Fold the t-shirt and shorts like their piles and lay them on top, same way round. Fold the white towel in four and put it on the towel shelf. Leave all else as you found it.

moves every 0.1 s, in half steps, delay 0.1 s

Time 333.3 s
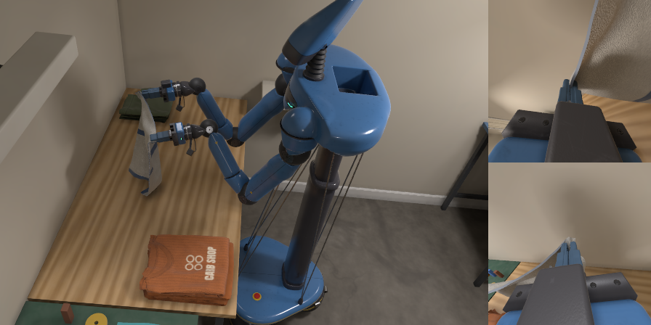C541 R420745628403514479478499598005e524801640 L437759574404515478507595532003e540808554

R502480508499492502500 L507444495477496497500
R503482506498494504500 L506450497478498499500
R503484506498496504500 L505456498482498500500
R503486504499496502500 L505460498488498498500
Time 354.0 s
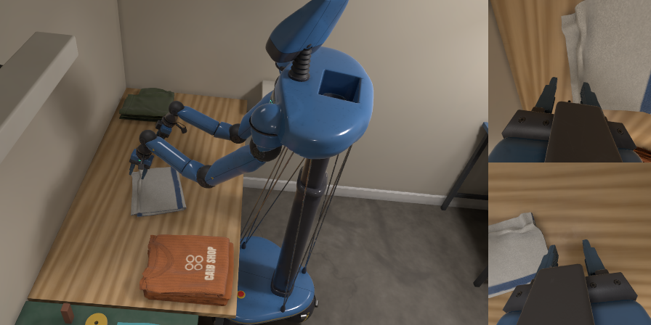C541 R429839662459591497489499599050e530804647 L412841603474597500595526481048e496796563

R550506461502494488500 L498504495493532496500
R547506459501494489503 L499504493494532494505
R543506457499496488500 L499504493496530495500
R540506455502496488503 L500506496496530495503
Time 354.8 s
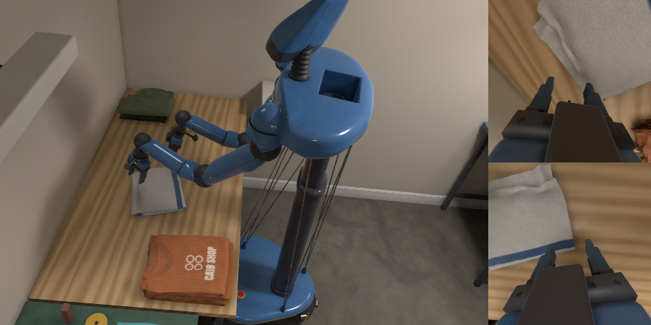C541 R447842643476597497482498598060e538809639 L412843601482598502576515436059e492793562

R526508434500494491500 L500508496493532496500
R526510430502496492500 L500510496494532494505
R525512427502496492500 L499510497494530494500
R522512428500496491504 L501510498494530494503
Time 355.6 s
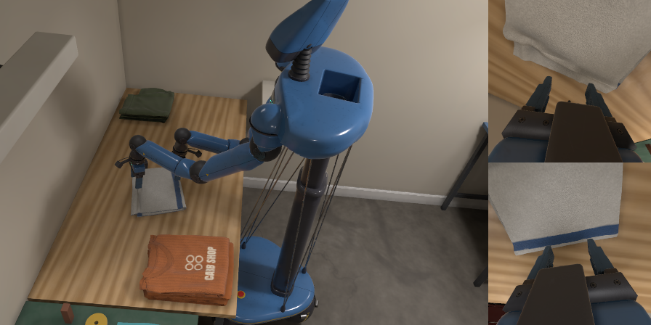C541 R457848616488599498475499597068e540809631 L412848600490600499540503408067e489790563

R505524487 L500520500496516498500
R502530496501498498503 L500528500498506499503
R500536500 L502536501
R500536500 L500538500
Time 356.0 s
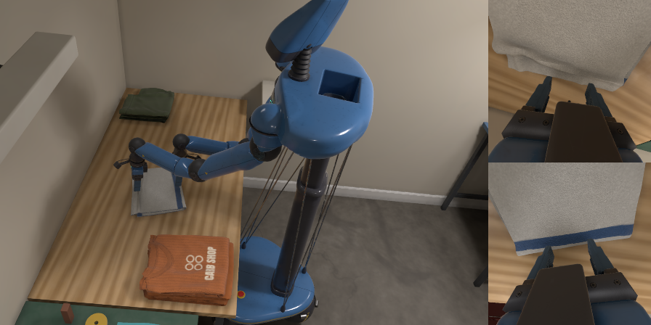C541 R458853612492600498473500596068e539809630 L412853600491600497526500404067e487788564

R500524500 L500524500
hold
hold
R502498501
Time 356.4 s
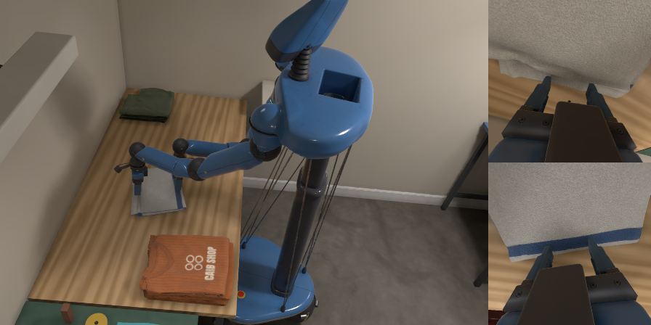C541 R457858612492600498473500596071e540809630 L412858600492600497526500404070e487788564

hold
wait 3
R500500500
R498500499
hold
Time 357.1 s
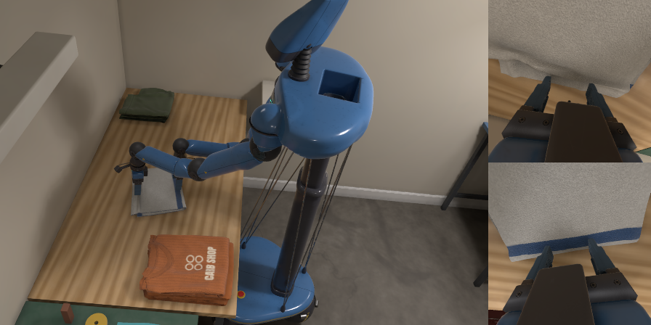C541 R457858612492600498473500596071e540809630 L412858600491600497526500404070e487788564

hold
hold
R499510497 L501512503
R498522495 L503522504
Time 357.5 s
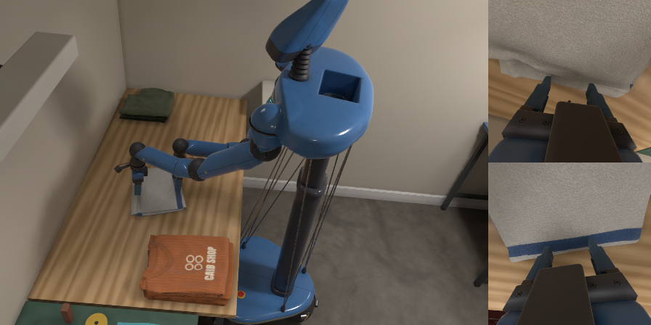C541 R457859612492600498473500596071e540809630 L412859600491600497526500404070e487788564

R498524495 L503524504
R497522496 L501522503
R499520497 L502518501
R501516498 L500516500
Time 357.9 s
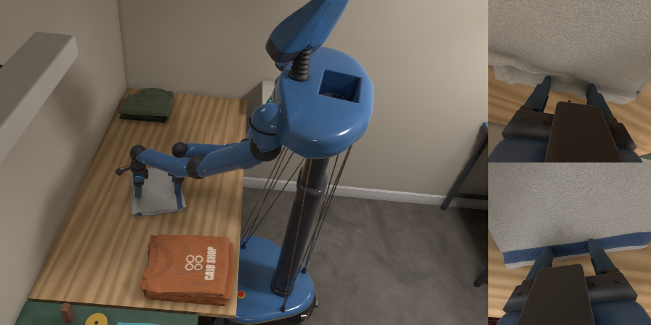C541 R457865611492600498473500596071e540809630 L412864600492600497526500404070e485786565

R500512500499500502497 L500514500
R500510500 L500510500
hold
R500508500499500497496
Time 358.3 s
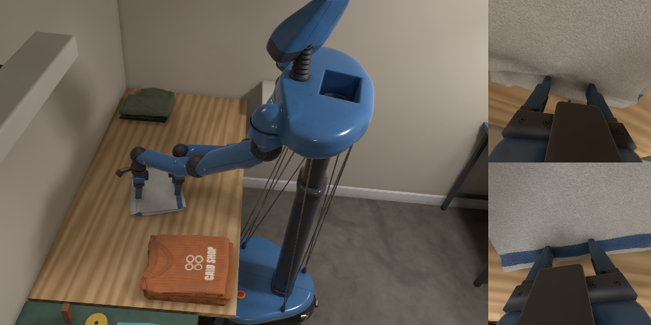C541 R457866611491600498473500596070e540809630 L412866601491600497526500404071e484785566

R500508500499500497494 L500508500501500498490
hold
hold
R502508501500500500500
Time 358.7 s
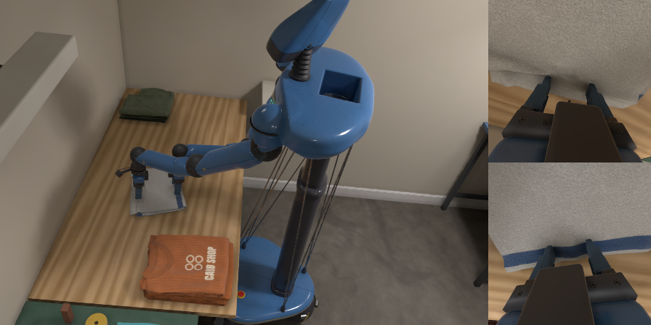C541 R457866611491600498473500596062e539809630 L412866601492600498526500404071e484784566

hold
hold
R502508501500500500490 L501508498500500500493
hold
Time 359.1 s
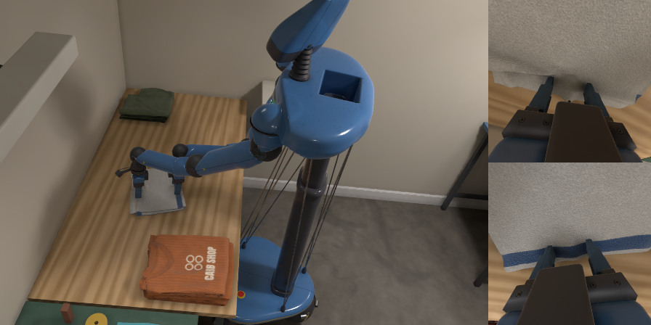C541 R457866611491600498473500596062e540809630 L412866601491600498526500404055e484784566

hold
hold
hold
hold
R501508503501500498493 L501508498500500500490
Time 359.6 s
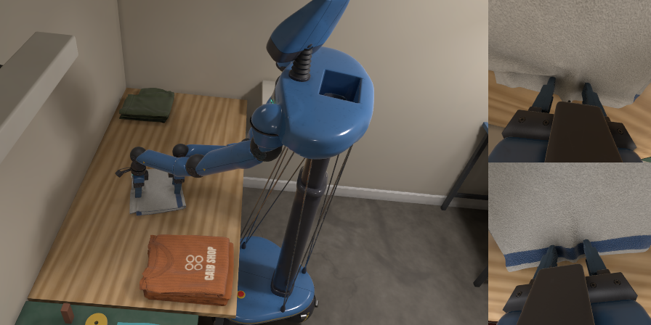C541 R457866611491600498473500596053e540809630 L412866601491600498526500404054e484785566

L501508498500500500490
hold
hold
hold
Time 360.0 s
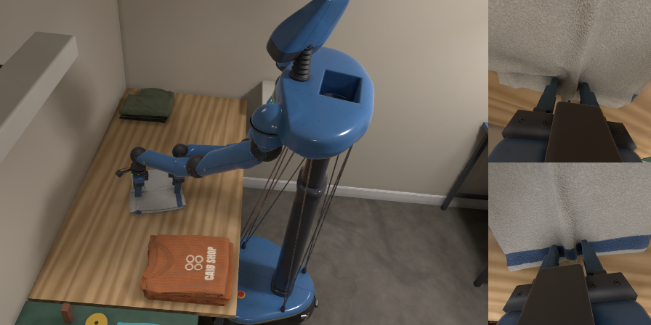C541 R457866611491600498473500596046e540809630 L412866601491600498526501404044e485785566

R500508500
R500508500500500500490 L501508498498500499493
hold
hold
hold
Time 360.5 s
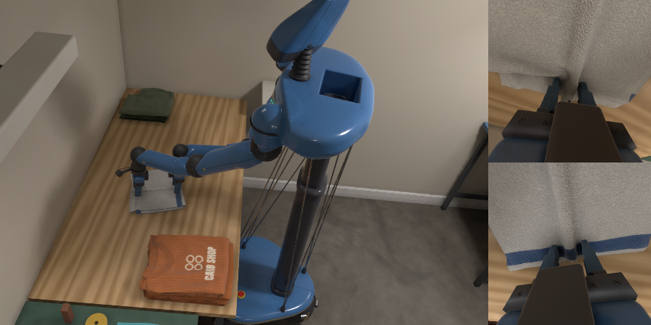C541 R457866611491600498473500596046e540809630 L412866601491600497526500404038e484785566

hold
hold
R502508501499500497493 L501508498501500498491
hold
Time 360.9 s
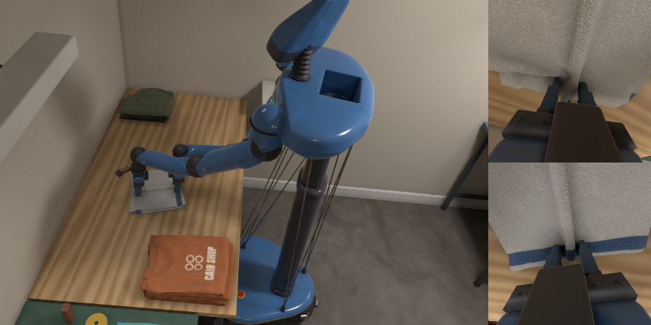C541 R457866611491600498473500596031e540809630 L412866601491600498526500404038e484785566

hold
hold
R501508503500500500490 L503508499500500500492
hold
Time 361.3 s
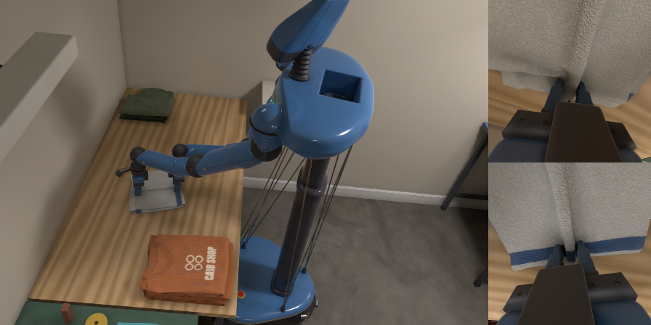C541 R457865611491600498473500596021e540809630 L412866601491600498526501404022e485785566

R502510501
hold
R502510501501500498492 L501508498498500499490
hold
R500510500498500499492 L503508499501500498493
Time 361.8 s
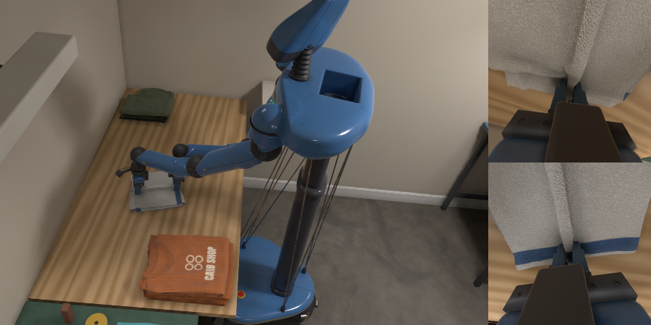C541 R457865611491600498473499596015e540809630 L412865601491600498526500404014e485785566

R500510500498500499492 L503508499501500498493
R502510501501500498494 L500510500500500500494
R502510501501500498494 L500508500498500499494
R502510501498500499494 L502508501499500497495
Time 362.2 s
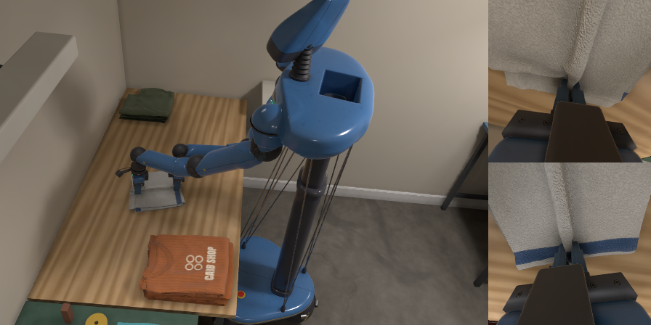C541 R457865611491600498473499596012e540809630 L412866600491600498526500404010e485785566

L502510501501500498495
L501508498500500500495
hold
R502510501501500498500
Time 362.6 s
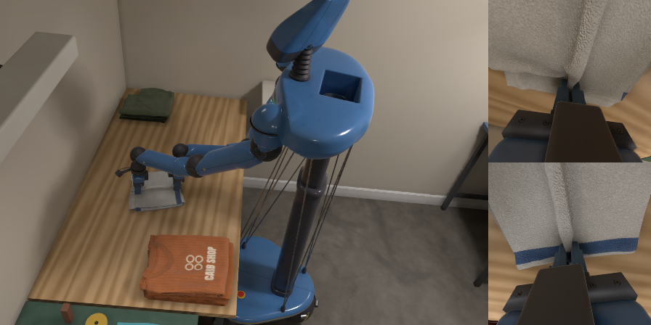C541 R457865611491600497473500596012e540809630 L412865601491600498526500403010e485785566

hold
hold
R502496501 L501494498
R502480501 L501478498
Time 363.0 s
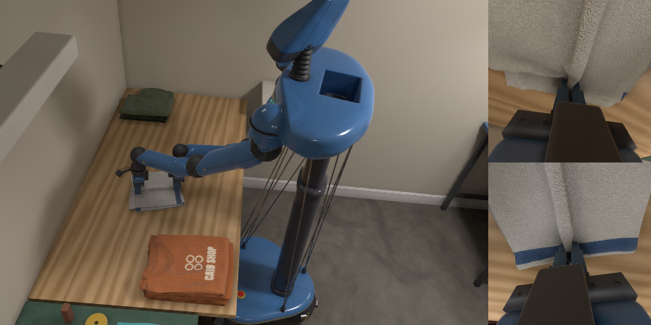C541 R457865611491600498473500596012e540809630 L412865600491600498526500403010e485786566

R500468500500502500500 L500468500500502500500
R500462500 L501460498
R502458501500502500500 L504458497
R501454503 L503456499
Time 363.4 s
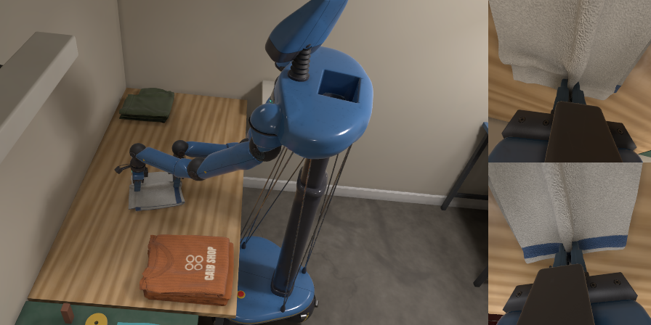C541 R457859611491600498474500597011e540809630 L412859600491600498525500403010e487788564

R499452506504498502500 L500452500504498500500
R498448508510492503500 L500448500510494503500
R499444511512490504500 L504446497511490506500
R499442515512490504500 L504444497511490506500
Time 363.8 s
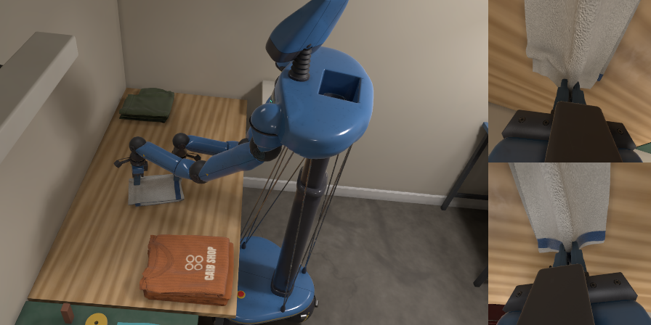C541 R456847613489599502471495596011e538809629 L412847600489599502528505404010e490792562

R500444518512492504500 L504442500512490504500
R498446521512490507500 L504444500512490504500
R495448522516488508500 L504450500517488507500
R494450524520486509500 L504452500520484509500
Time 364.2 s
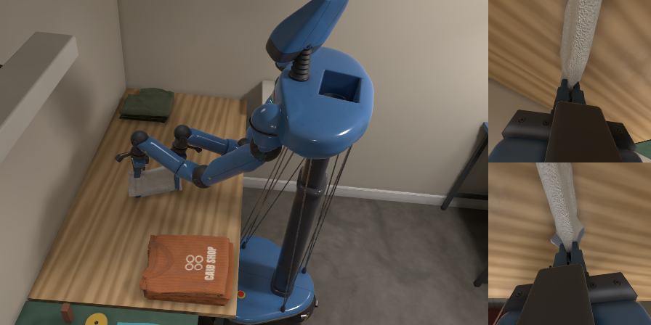C541 R456836616485598509466487593011e537808629 L413836600486599509534513407010e492794560

R495452527522484510500 L508454502522482510500
R494454528524482510500 L508454502524482510500
R493456530524482510500 L510456503524482510500
R492458532524484510500 L509456505524484510500
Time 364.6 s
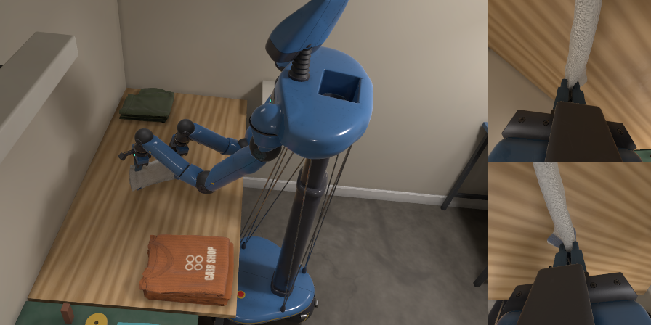C541 R455825622476595522456469585011e537808628 L415825600476595522543531415010e496798556

R494458533524484510500 L508458506524484510500
R494458533524484510500 L510460507521482511500
R494458533522484514500 L511458508520484513500
R495458531521486516500 L511456508521486516500
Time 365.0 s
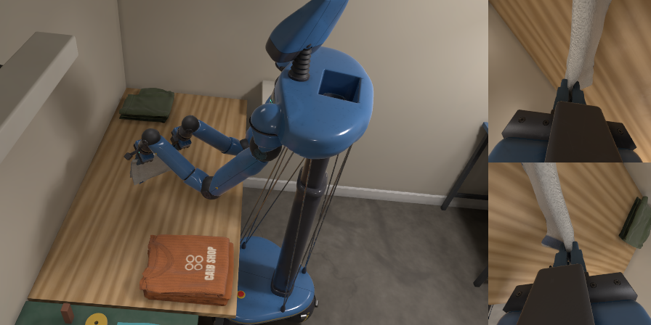C541 R453816630465587534449452571011e538808627 L417816601465587534550548428010e501803553

R495458531519486515500 L513458509521486516500
R495458531519486515500 L514458512521484516500
R497460532520486518500 L512460516520484518500
R497462532520486518500 L512462516518486517500
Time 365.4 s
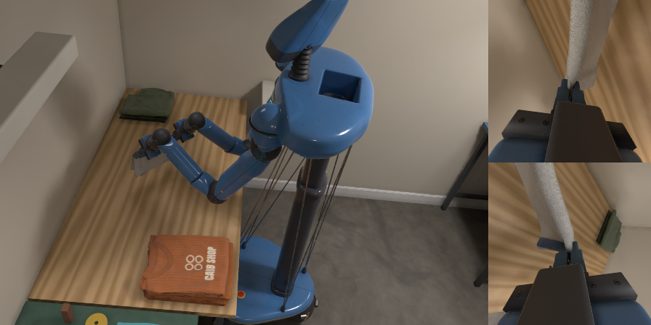C541 R451805638449575543449434555010e543810629 L420805604449575543551566445010e510807551

R495462531518486517500 L514464516518486517500
R496464529518488517500 L512464516520486518500
R498468529517490516500 L512468516517488516500
R499470527515492515500 L509470516515490515500
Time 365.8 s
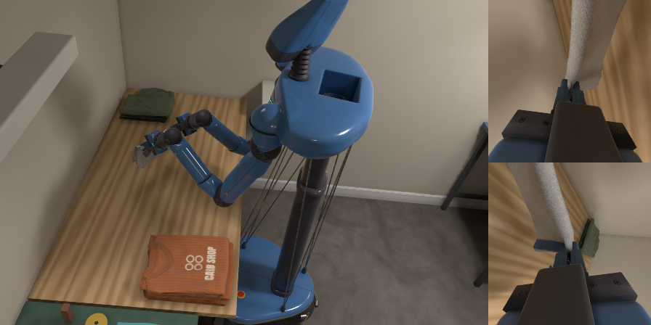C541 R450798644438563546452423542010e547812631 L422798607437563546547578458010e515809550

R498472526513492514500 L508472518513492514500
R497472528513492514500 L509472516513492514500
R499474527512492516500 L509474516513492514500
R500476525512492516500 L508474518512492516500
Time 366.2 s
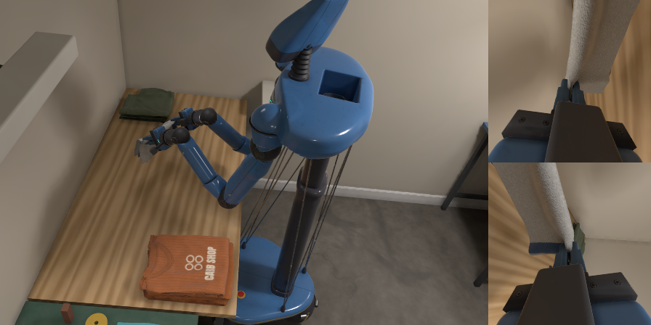C541 R450791650428551547459414530010e552813633 L425791611428551547541586469010e520811550

R500476525513492514500 L509478521512492516500
R499480522511494513500 L508480518513492514500
R500488513507496508500 L506486510
L503496504503498504500
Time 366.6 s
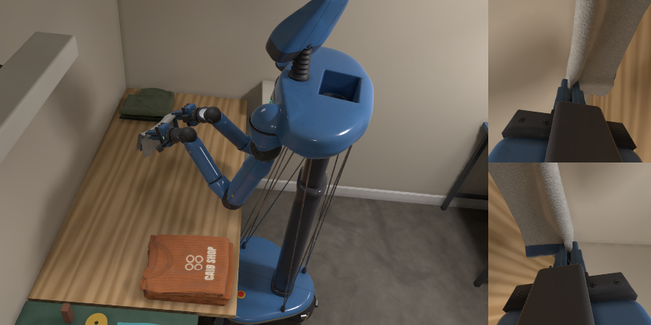C541 R450787655421539547466408520010e557815635 L426786615421539547534592480009e524812550

hold
L498500499
L498498499502500501500
hold
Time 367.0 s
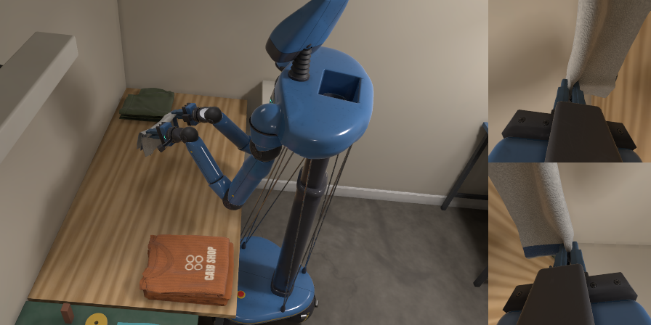C541 R450786656420538547467407519010e558815636 L427786616420538547533593481009e524812550

hold
hold
L501500498
hold
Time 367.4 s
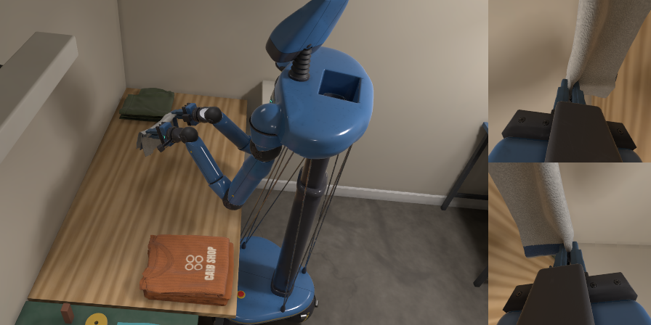C541 R450786656420538547467407519010e558815636 L427786616420538547532593481009e524812550

hold
hold
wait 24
B500499498
B500496492
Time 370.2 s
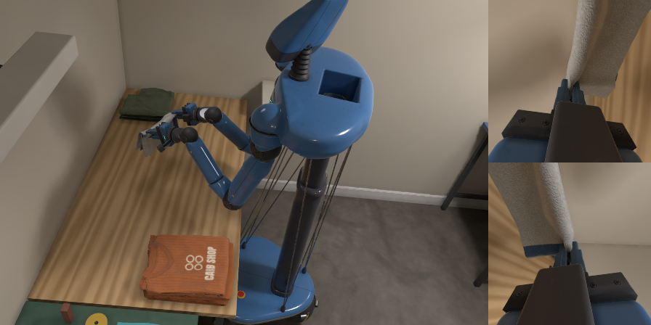C541 R450786656420538547467407519010e558815636 L427786616420538547533593481009e524812550

B500492483
B500487473
B499482465
L503498506 B499478457
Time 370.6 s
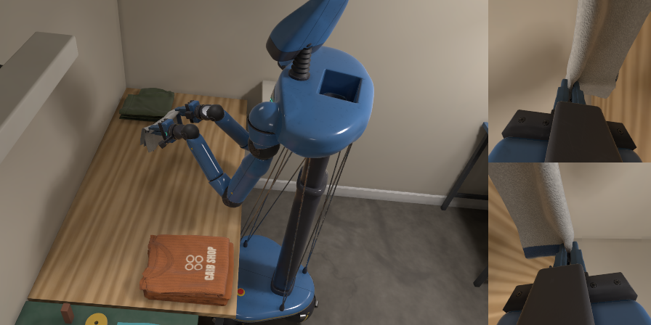C541 R454786664423538551468407520010e562815640 L429786626423538551532593480009e524812556

B498475450
B498473443
B498470437
B498467432
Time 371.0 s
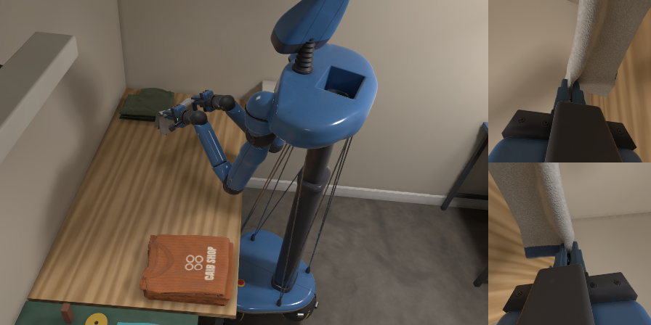C541 R473786694431538562472407525010e575815652 L442786659431538562528593475009e525812575

B497464428
B496463424
B496462422
B497462421
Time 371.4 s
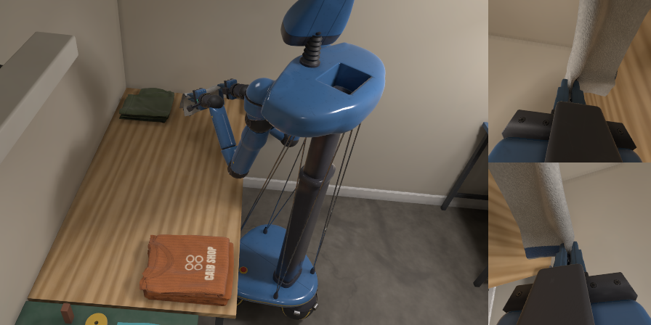C541 R506786729447538576478407530010e597815665 L469786702447537576522593470009e531812601

L502498496499502502500 B497462421
B497462422
B497463424
B497465428
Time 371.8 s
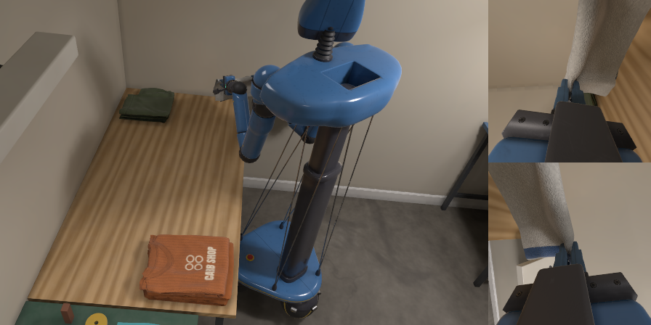C541 R558786761469538587487407535010e631815675 L514786745470537588513593465009e548812634

B497467432
L500496496 B498469437
B498472442
B498475449
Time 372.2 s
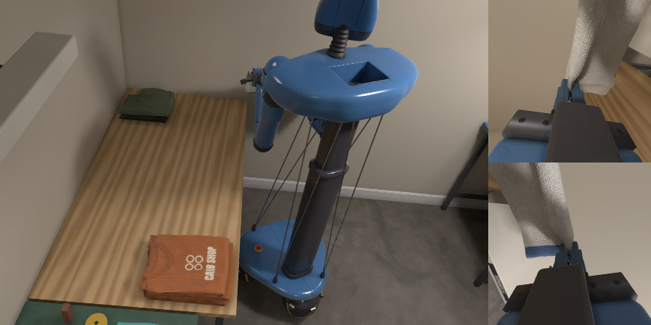C541 R596786773486538592494407537010e649815676 L551786766486537592506593463009e561812648

B499479457
B500483465
B500487473
B499491482
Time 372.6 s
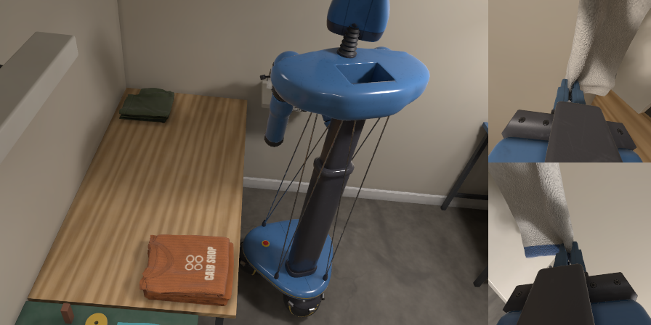C541 R629786778500537593500407537010e667815674 L583786778500537593500593463009e576812661

B500496491
hold
hold
hold
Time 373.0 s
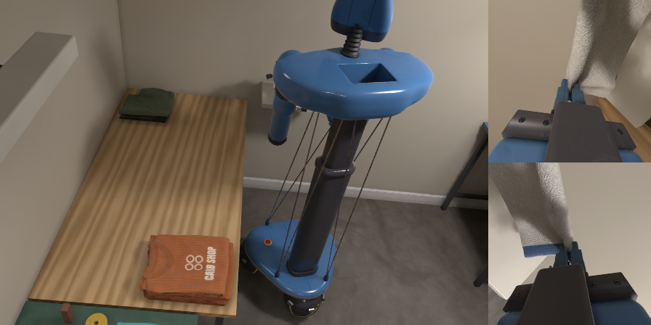C541 R634786779502537593500407537010e669815674 L588786779502537593499593463009e577812662

hold
hold
hold
hold
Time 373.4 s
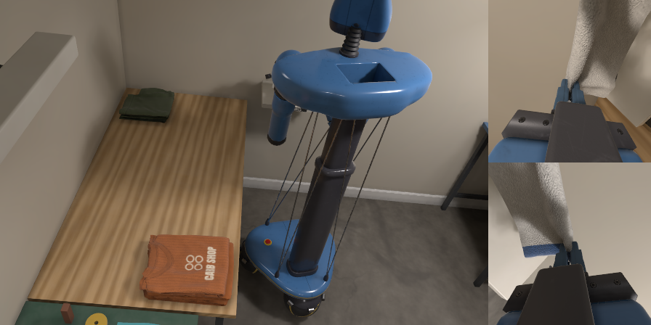C541 R633786779502537593500407537010e669815674 L588786779502537593499593463009e577812662

hold
hold
hold
hold
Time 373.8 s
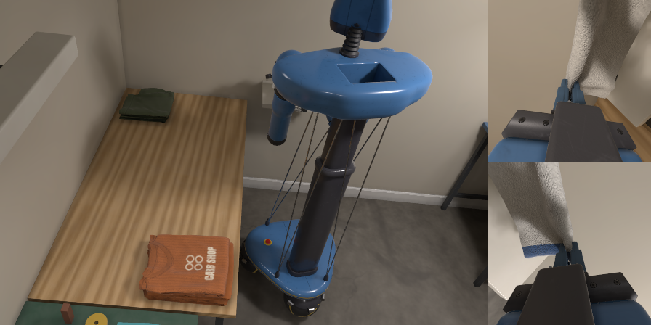C541 R633786779502537593500407537010e669815674 L587786779502537593499593463009e577812662

hold
hold
R506500519506500501500 L506500519506500501500
R513502536512500499500 L510502537511500501500
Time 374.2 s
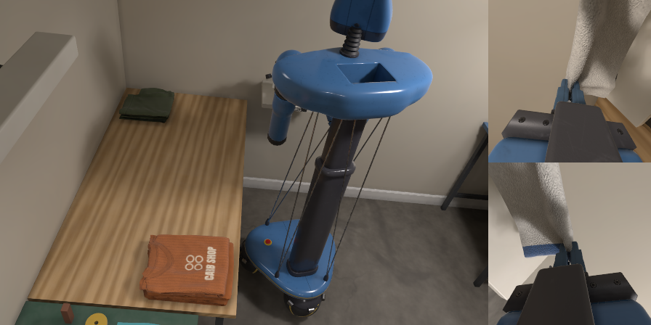C541 R634786779502537593500407537010e669815674 L588786780502537593499593463009e577812662

R514506542513502500500 L513506543513502500500
R512508541513502500500 L513508543515502501500
R511508540513500500500 L511508542515500501500
R512508538515500501500 L509508539515500501500
